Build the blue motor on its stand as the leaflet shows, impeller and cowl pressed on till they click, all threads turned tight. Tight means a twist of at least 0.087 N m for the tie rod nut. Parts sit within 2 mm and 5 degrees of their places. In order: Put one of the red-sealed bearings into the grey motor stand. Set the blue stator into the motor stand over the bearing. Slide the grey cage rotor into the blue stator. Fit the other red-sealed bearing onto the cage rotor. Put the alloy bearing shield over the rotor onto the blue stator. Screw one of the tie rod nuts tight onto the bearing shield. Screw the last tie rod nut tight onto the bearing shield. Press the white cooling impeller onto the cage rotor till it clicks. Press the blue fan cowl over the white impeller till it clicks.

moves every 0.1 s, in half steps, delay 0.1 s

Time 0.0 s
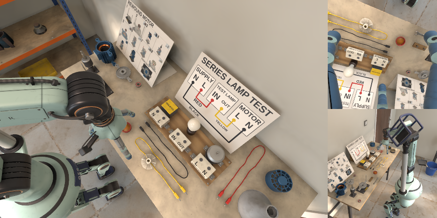C564 R463635293500600501449499586142t500418647i571541647m429541647e382555266

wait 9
R499502503t500501500i499500500m501500500
R500508515500498500500t500512500i490494500m510494500
R500514530500494500500
R499524553500488500500t500510499i491495499m509495499
R499536572500484500500t500507499i491495499m509495499
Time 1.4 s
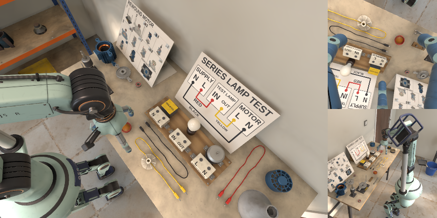C564 R462639299500600500445500583123t500430647i560535647m440535647e385556266

R500544588500484500500t500506500i490495500m510495500
R499548597502482499500t500505500i490494500m510494500
R497548602502482499500t500506500i489494500m511494500
R497548602502482499500t500507500i490494500m510494500
R499550601503482501500t500508500i490494499m510494499
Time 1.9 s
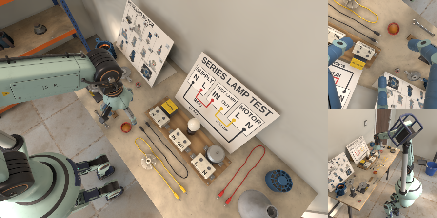C564 R461653328500600500430500572090t500442646i543525647m457525647e397559275

R500550603503482501500t500509500i490494495m510494495
R500550603502482499500t500509500i490494491m510494491
R497550602502482499500t500509500i489493488m511493488
R498550604502482499500t500512495i496497494m504497494
R500550603502482499500t500512492i496498495m504498495
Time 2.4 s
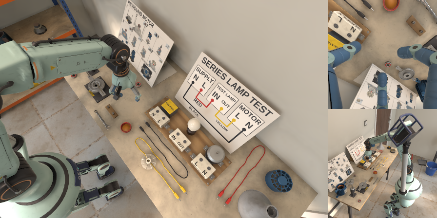C564 R461665353500600499420500560058t500456645i529516635m471516635e409568293

R500550603502482499500t500512489
R499550601502482499500t500511493i496498497m504498497
R499552601502482499500t500513497i486492492m514492492
R498556599502482499500t500498501i500500499m500500499
R500570583502486499500t500498497i502501501m498501501
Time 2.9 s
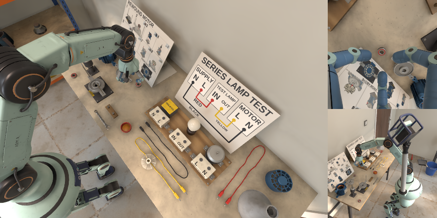C564 R460679381500600499411500546033t500473636i520512629m480512629e416585314

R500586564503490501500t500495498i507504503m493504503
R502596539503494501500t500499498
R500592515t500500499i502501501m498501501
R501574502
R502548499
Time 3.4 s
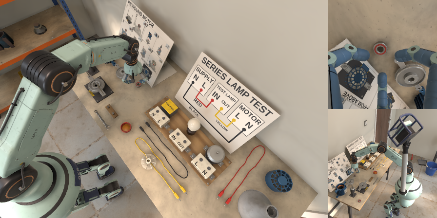C564 R460703391499600500409500541046t500469633i527515632m473515632e421600325

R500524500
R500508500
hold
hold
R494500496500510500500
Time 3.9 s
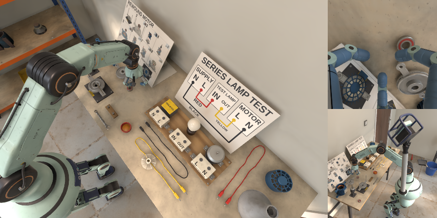C564 R460705391500600500409500542046t500469633i527515632m473515632e421601325

R485500491500524500500
R479498487500542500500
R473498484500558500500
R473500484500566500500
R476500485500564500500
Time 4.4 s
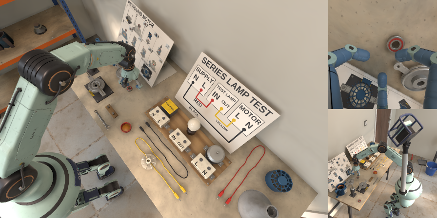C564 R453705387500600500439500580046t500469633i527515632m473515632e419596323

R482500488500550500500
R487500490500530500500
R494500496500514500500
hold
hold
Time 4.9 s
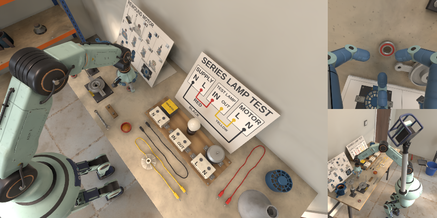C564 R451705385500600500457500590046t500469633i527515632m473515632e417593322

R486516498
R476530495
R479534498497500499500
R488528499
R496518500500500500500
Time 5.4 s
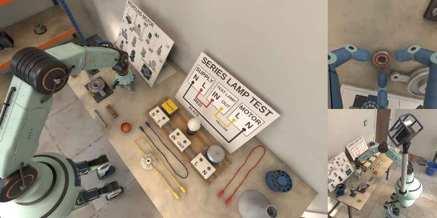C564 R447712385500600499457501590046t500469633i527515632m473515632e417595324

hold
hold
hold
R504502500
R508504503
hold
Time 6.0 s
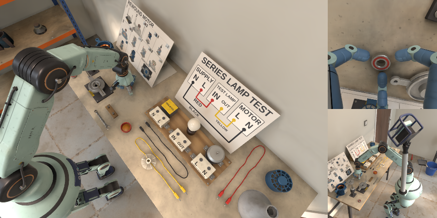C564 R447713385500600500457501590046t500469633i527515632m473515632e417596325

R503502501
hold
R500500500
Rt500504500i496498500m504498500
hold
Rt500505500i496498500m504498500
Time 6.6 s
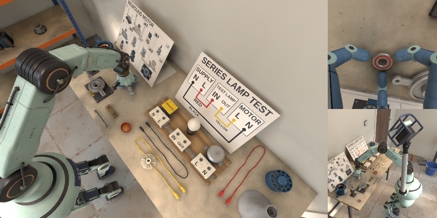C564 R448713385500600500457501590040t500472633i524514632m476514632e417596325

Rt500505500i496498500m504498500
Rt500504500i496498500m504498500
Rt500503500i496497500m504497500
Rt500503500i496497500m504497500
Rt500503500i496497500m504497500
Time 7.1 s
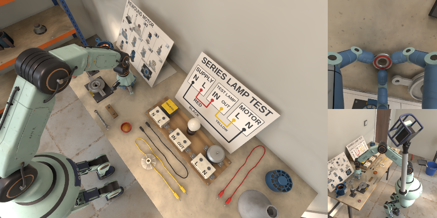C564 R448713385500600500457501590029t500477633i519511632m480511633e417596325

Rt500499499i499500499m501500499
Rt500503497i494497496m506497496
Rt500507495i489494492m511494492
Rt500510495i486492491m514492491
R500496500
R497482499
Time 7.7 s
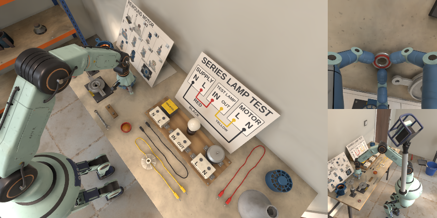C564 R448713385500600500457501590028t500477633i519511633m481511633e417596325

R494464501
R485438500500504500500
R471418498500508500500
R455404498500510500500
R443398499500514500500
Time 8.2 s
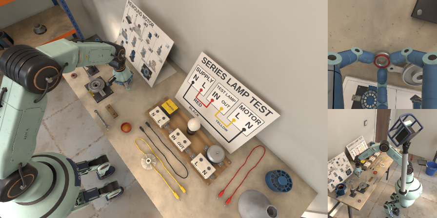C564 R443698385501600500460500592028t500477633i519510633m481510633e411585318

R436400498500516500500
R426406496499516503500
R412418495499516503500
R403436497498514501500
R392466498498512501500
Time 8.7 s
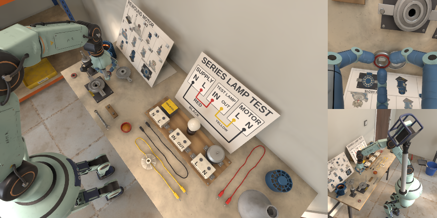C564 R422673383500600500474500597028t500477633i519510633m481510633e399572308

R395506496501510502500
R424556497501506502500
R462594497
R485604500499502503500
R496592502
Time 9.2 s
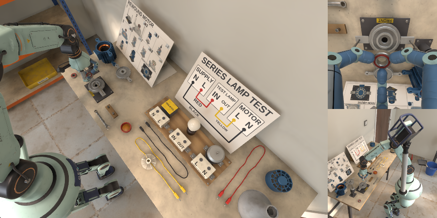C564 R403685382500600500480500598028t500477633i519510633m481510633e394574313

R500566500
R499542498
R499520498
hold
R502500499
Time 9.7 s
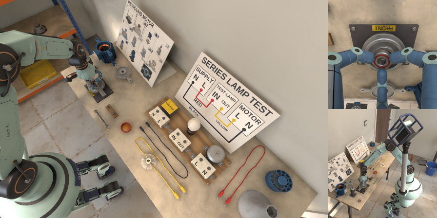C564 R402698383500600500481500598028t500477633i519510633m481510633e395578318

hold
R500500500
R502502504499500498500
R503506507
R504506509497500499500
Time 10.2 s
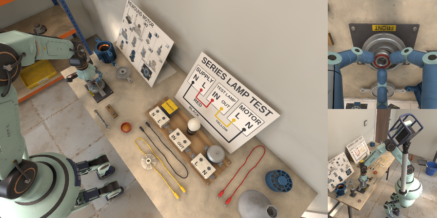C564 R403698383500600500481501598028t500477633i519510633m481510633e396579319

R504506509497500499500
R501508506
R499510503
R500510500
R502512499
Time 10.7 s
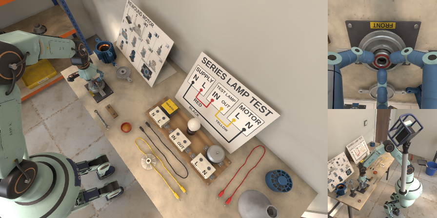C564 R403700384501600498481502598028t500477633i519510633m481510632e396581321

R502514499
R500512500
R500500500
hold
hold
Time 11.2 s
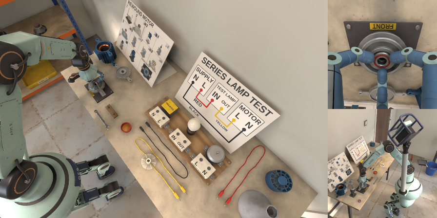C564 R403702384501600498481502598028t500477633i519510633m481510633e396581321

hold
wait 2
Rt500507496i490495494m510495494
R501496502t500502499i497498499m503498499
R501482502t500499500i501501500m499501500
R501466502t500496500i503502500m497502500
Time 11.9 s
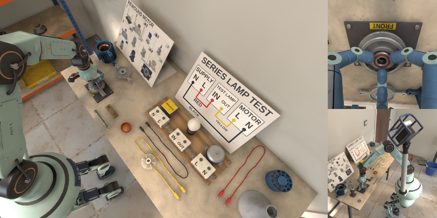C564 R403699385501600498481502598029t500477633i519510633m481511633e396581321

R500444500t500494500i505503500m494503500
R500428500t500494500i506504500m493504500
R500416500
R500412500m498502500
R500418500
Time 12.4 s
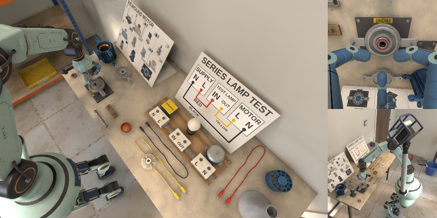C564 R403680384501600499481501598044t500470633i525514633m474515633e394573312

R500428500
R500446500
R500464500
R500484500
hold
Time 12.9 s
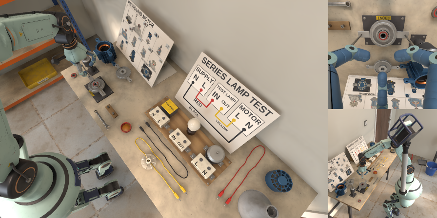C564 R403667384501600499481502598044t500470633i526515633m474515633e393570307

hold
hold
B500504503
B499510509
R499500503 B498518516
B497524522
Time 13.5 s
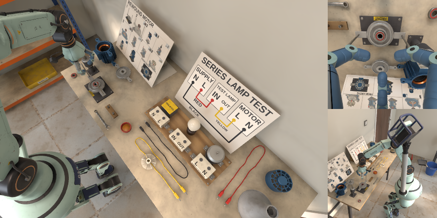C564 R398667388501600499478502598044t500470633i526515633m474515633e389570310

B496529525
B496531527
B496532528
B496531528
B496529526
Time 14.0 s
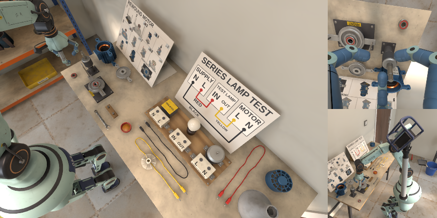C564 R374667403501600498468502595044t500470633i526515633m474515633e374570324

B497525522
B498518516
B499512511
hold
hold
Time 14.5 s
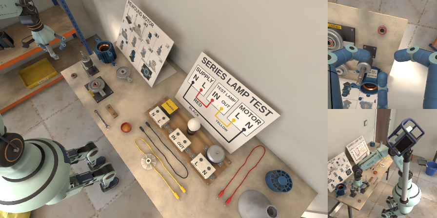C564 R361667409501600498463502593044t500470633i526515633m474515633e365570331

hold
R512490508t500496505i511507512m489506512 B500501500
R524482520t500482513i521512514m478512514
R547484536500502500500t500471512i526515510m474515510
R570488550t500470507i523513503m477513503
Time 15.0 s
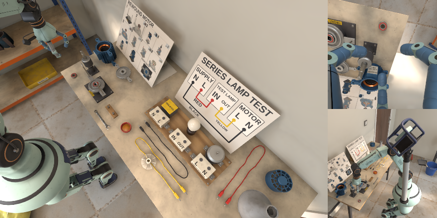C564 R366664413501600498464502593085t500452645i545526646m455526646e366571333

R587490562500504500500
R594494568502504499500t500489499
R597498571
R594504570502502499500t500498500m499501500
R588528564502504499500
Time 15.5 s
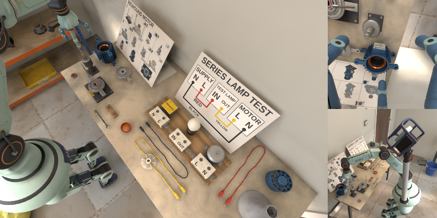C564 R391663432500600499466501594121t500431646i559534646m441534647e375587348

R581556558502504499500
R559570544
R542574530502502499500
R523558518
R514540511502502499500
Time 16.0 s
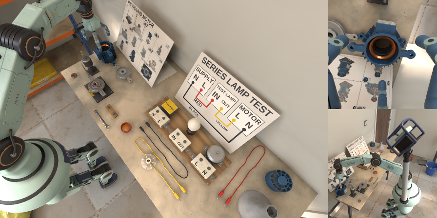C564 R406679443500600499468501595121t500431647i559534646m440534647e383607360

R508518508
hold
hold
R497500499
hold
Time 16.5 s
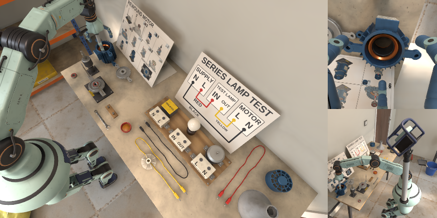C564 R407682443500600500469500595121t500431647i559534646m440534647e383608361

hold
R499516503
R500534504502502499500
R500548504
R501552502
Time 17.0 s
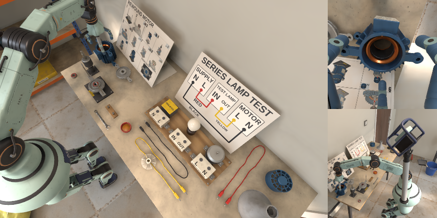C564 R407690444500600500470500595121t500431647i559534646m440534647e383610362

R500544500
R500528500
R500514500
hold
hold
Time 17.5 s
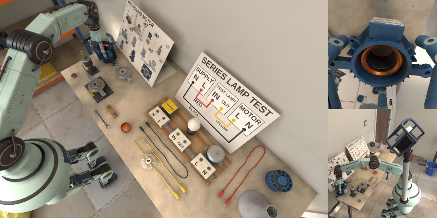C564 R407695444500600500470500595119t500432647i558533646m441534647e384612363

hold
Rt500506500i495497500m504497500
hold
Ri495497500m504498500
Rt500502500i495497500m504498500
Ri495497500m505498500
Rt500502500i495497500m504498500
Rt500503500i499500500m501500500
Rt500504500
Rt500501500i497499500m502499500
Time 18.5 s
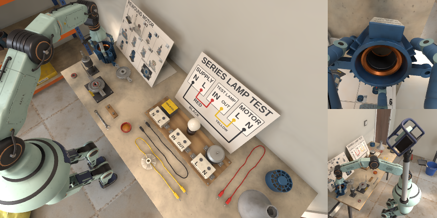C564 R407695444500600500470500595106t500439647i552530646m446531646e384612363

Rt500516500i477486498m523487499
Rt500532496i457475489m543475490
Rt500544490i446470478m554470480
R500488500i454476480
R502470499t500540488i451475476m552471476
R501440502i450474475
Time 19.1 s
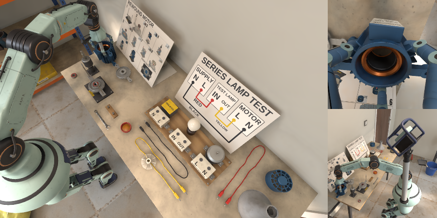C564 R407695444500600500470500595086t500449646i543523646m453527647e384611362

R500404500t500540488
R498376496
R499370494
R500376489
R497386477
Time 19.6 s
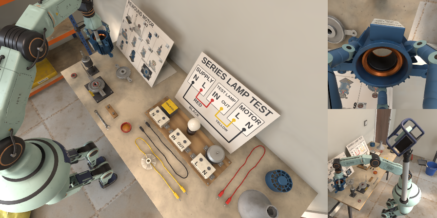C564 R407670444500600500470500595085t500451646i542523646m453527647e382605360

R496390460
R495402439
R495424419
R493452405
R491474397
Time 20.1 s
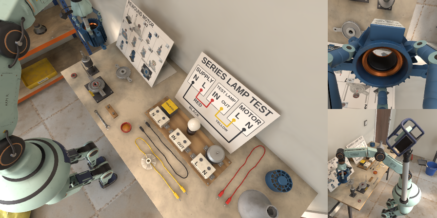C564 R406648429501600501470499595085t500451646i542523646m453527647e380582342

R490486393
R491492390498500501500
R491494392
R492498398
R492504407
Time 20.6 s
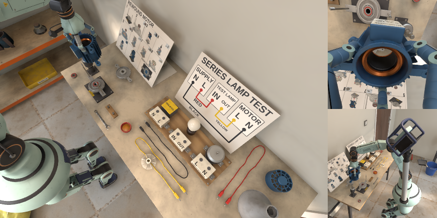C564 R404649400500600501470499595085t500451646i542523646m453527647e376565317

R492506423
R495502443
R497496469
R500492489
hold
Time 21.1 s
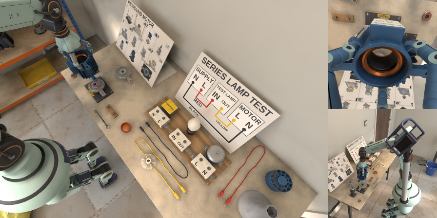C564 R403653384500600500470500595085t500451646i542523646m453527647e373561308

R500488500
hold
hold
R497492497
R496496495502502499500
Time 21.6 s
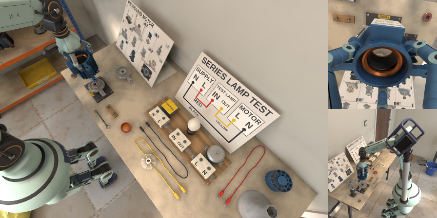C564 R403653384500600500470500595085t500451646i542523646m453527647e373561308

R497498497
R499498498
R499500498
R499500498
hold
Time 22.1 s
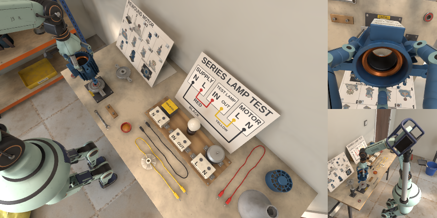C564 R402656384501600501471499596085t500451646i542523646m453527647e373561308

R499490498
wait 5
R498488496
hold
hold
hold
R499502498
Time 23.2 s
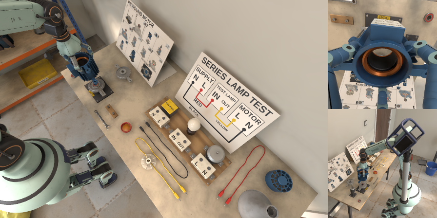C564 R402656383501600501471499596085t500451646i542523646m453527647e373561308

R499518498
R499532498
R498538501
R497542499
R499538498501500502500
